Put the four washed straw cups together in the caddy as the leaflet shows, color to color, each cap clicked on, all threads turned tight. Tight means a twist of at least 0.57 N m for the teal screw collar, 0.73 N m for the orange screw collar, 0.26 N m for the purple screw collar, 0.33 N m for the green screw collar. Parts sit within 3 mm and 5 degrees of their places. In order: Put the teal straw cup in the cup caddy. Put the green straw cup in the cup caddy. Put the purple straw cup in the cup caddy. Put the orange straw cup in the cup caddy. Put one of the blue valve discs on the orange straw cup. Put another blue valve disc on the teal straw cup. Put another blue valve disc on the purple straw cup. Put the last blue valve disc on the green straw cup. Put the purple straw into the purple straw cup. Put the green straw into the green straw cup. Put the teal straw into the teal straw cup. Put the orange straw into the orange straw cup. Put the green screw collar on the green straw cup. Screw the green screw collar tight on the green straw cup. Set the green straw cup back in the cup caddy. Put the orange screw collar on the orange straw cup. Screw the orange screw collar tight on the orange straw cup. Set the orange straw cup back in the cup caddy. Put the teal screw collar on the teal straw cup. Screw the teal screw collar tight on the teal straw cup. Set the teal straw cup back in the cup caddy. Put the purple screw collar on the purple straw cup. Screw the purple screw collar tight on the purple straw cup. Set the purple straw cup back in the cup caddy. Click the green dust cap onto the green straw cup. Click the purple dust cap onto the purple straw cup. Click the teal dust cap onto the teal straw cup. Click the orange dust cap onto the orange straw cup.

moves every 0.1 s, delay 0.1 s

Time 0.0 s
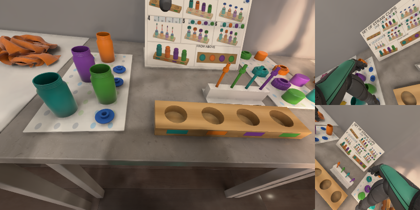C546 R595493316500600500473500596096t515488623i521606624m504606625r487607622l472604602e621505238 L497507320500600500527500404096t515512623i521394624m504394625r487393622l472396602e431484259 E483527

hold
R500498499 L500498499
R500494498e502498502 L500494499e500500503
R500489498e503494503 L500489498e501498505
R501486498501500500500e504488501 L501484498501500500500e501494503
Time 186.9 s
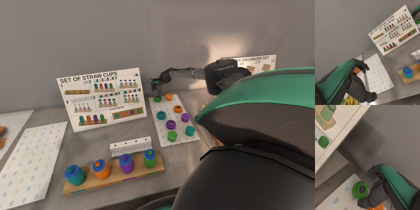C543 R498636431500600500454500589076t515501625i521592626m504592625r487593622l473594608e549554343 L387566277500600501537501407067t515495625i524412625m506412625r490460566l479461560e388535171 E456542

hold
R500500500
R500500500500501500500
hold
hold
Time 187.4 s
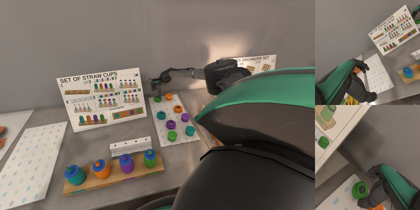C543 R498636431500600500454500589076t515501625i521592626m504592625r487593622l473594608e549554343 L387566277500600501537501407067t515495625i524412625m506412625r490460566l479461560e388535171 E456542

hold
R501506499i500501500r500497500l500498501
R502513497t500504500i500499500m500499500
R502520497t500501500m500498500r500498500l500499500
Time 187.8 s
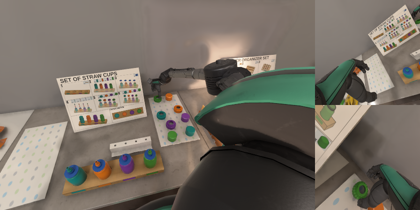C543 R498638430500600500454500589076t515502625i521592626m504592625r487591622l473593608e549555343 L387566277500600501537501407067t515495625i524412625m506412625r490460566l479461560e388535171 E456542

R501523499t500501500i500501500m500499500l500499500
R500519500t500505500i500498500m500498500
R500513500t500499500i500501500m499500500
R501507500t500503500i500498500m500499500
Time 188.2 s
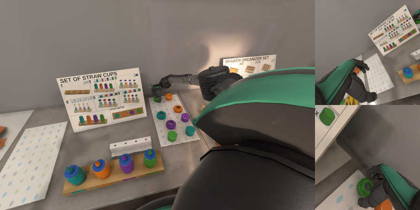C543 R498647430500600500454500589070t515505625i521591626m504590625r487590622l473588609e544560342 L387566277500600501537501407067t515495625i524412625m506412625r490460566l479461560e388535171 E456542

Rt500499500
Rt500502500i500500499
Rt500506500i500498500m500498500
Rt500499500i500499500m500499500
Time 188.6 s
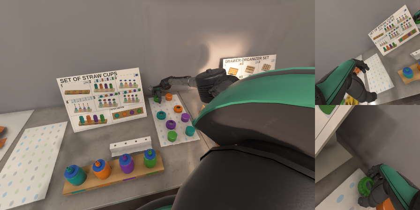C543 R499648430500600500454500589068t515507625i521590625m504589625r487590622l473588609e544561342 L387566277500600501537501407067t515495625i524412625m506412625r490460566l479461560e388535171 E456542

hold
Rm500501500
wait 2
Rt500503500i500496500m500495500r500495500l499498500
Rl499498500
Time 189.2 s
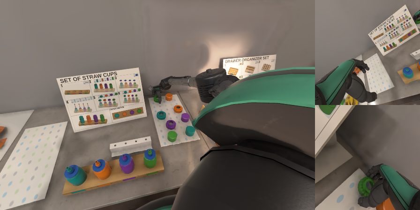C543 R499648430500600500454500589070t515505625i521589626m504589625r487590622l473588610e544561342 L387566277500600501537501407067t515495625i524412625m506412625r490460566l479461560e388535171 E456542

Rt500504500i500496500m500495500r500495500l499499499
Rt500503500i500496500m500495500r500495500l499502499
Rt500503500i500495500m500495500r500495500l499503498
Rt500503500m500495500r500495500l499505498
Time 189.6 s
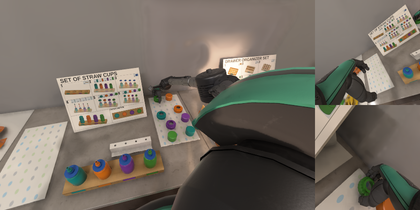C543 R499648430500600500454500589059t515509625i521584626m504582625r487583622l473582611e544561342 L387566277500600501537501407067t515495625i524412625m506412625r490460566l479461560e388535171 E456542

Rt500504500i500495500m500495500r500495500l499508498
Rt500499500i500495500m500499500r500495500
Ri500495500r500495500
Ri500495500r500495500
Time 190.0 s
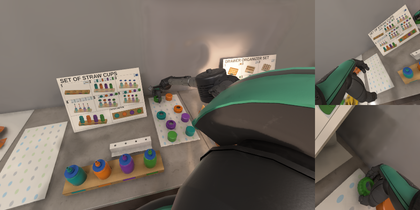C543 R499648430500600500454500589054t515510625i521578626m504579626r487578622l473588610e544561342 L387566277500600501537501407067t515495625i524412625m506412625r490460566l479461560e388535171 E456542

Rt500505500i500498500m500498500
Rt501515499i500495499m500496499
Rt502523497i500492498m500494499
Rt501523497i500490498l500499500
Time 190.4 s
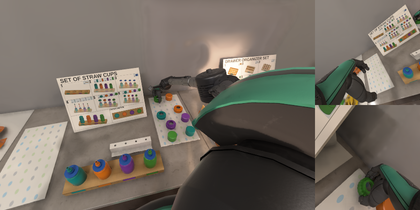C543 R499648430500600500454500589053t515510625i521577626m504579625r487573622l472590609e544561342 L387566277500600501537501407067t515495625i524412625m506412625r490460566l479461560e388535171 E456542

Rt501522497i500487498m500491499r500498500
Ri499486498m500490498
Rl500499500
Rr500497499l500498501
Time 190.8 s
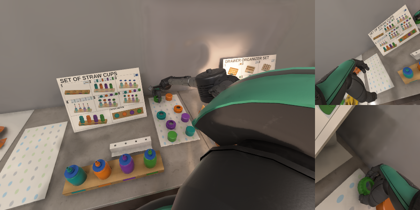C543 R499648430500600500454500589050t516512625i521577625m504579626r487572622l472589609e544561342 L387566277500600501537501407067t515495625i524412625m506412625r490460566l479461560e388535171 E456542

hold
R500496500
R500490500t500523496l500501500
R500479500
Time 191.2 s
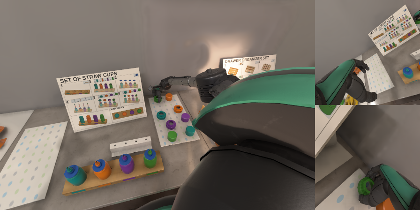C543 R499647430500600500454500589050t516512625i521576625m503578625r487571621l472587610e544560342 L387566277500600501537501407067t515495625i524412625m506412625r490460566l479461560e388535171 E456542

R499469499
R499460497e522472502
R498452494
R496448491
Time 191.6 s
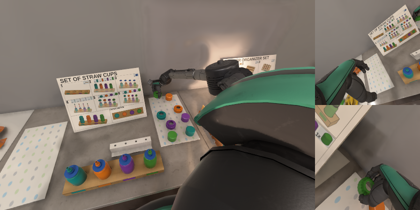C543 R498632429500600500454500589050t516512625i521576625m503578625r487571621l472588610e555549343 L387566277500600501537501407067t515495625i524412625m506412625r490460566l479461560e388535171 E456542

R495449488
R493450483
R490452478t499523496l500502499
R488457472
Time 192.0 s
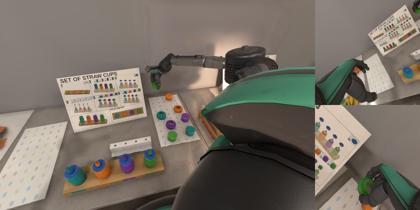C543 R496613424500600501455499589050t516512625i521576625m503578625r487571621l472588610e563542342 L387566277500600501537501407067t515495625i524412625m506412625r490460566l479461560e388535171 E456542

R485463467
R483473461
R481484455
R481501455
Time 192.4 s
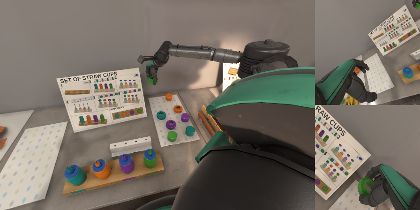C543 R489597407500600501455499589050t515512624i521576625m503578625r487571621l473586610e572538338 L387566277500600501537501407067t515495625i524412625m506412625r490460566l479461560e388535171 E456542

R482519459
R486531467
R491535479
R495531489e495502503
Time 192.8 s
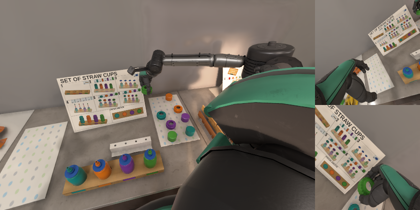C543 R483603393500600501455499589050t515512624i521576625m503578625r487571621l473586610e572540338 L387566277500600501537501407067t515495625i524412625m506412625r490460566l479461560e388535171 E456542

R498523495
R499513499
R500506499
hold
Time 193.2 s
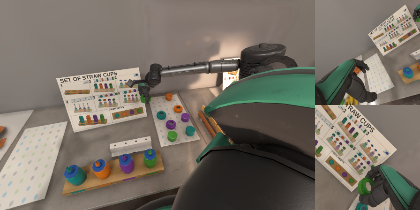C543 R482614389500600500454500589050t515512624i521576625m503578625r487571621l473586610e570541339 L388565277500600501537501407067t515495625i524412625m506412625r490460566l479461560e388535171 E456542

hold
hold
B499500500
B491500496
R501500500 B476499488
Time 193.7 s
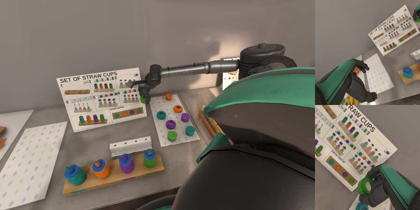C543 R482614389500600500454500589050t515512624i521576625m503578625r487571621l473587610e571541337 L388566277500600501537501407067t515495625i524412625m506412625r490460566l479461560e389535171 E456542

B461499481
Rt499523496m501491498r501499500 B451499478
B450499477
B457499480
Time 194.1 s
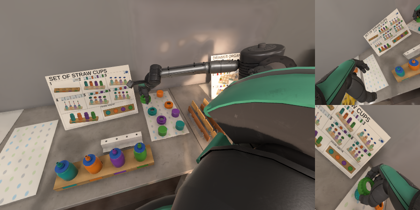C543 R482614389500600500454500589050t514512624i521576625m504578625r487571621l473587610e572541336 L387566277500600501537501407067t515495625i524412625m506412625r490460566l479461560e389535170 E456542

B470499486
B487500494
hold
hold
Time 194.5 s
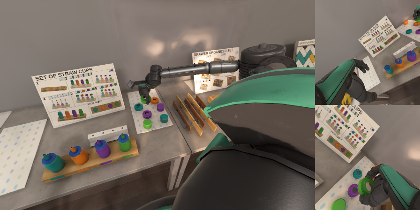C543 R481613390499600501454499589050t514512624i521576625m504578626r488572622l473587610e568541340 L387565278499600502537502407067t515495625i524412625m506412625r490460566l479461560e386535173 E456542

hold
hold
hold
hold
